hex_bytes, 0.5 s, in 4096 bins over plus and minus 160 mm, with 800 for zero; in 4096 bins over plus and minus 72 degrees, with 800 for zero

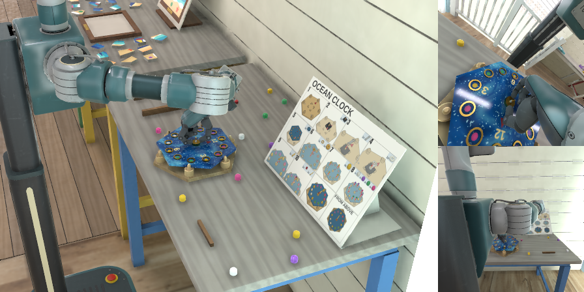R -71 1005 1538, 1 100 1, -96 1 -29, 10, tips 17 29 106, 18 64 108, 6 44 67, -10 40 59, -21 40 54. Base. Camera 1049, 0 55 83, 100 0 0

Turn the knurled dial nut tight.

80D7C58008147FDE70FFF80080080080080080080080D7D67F58147EF7FC80A7F3800800800
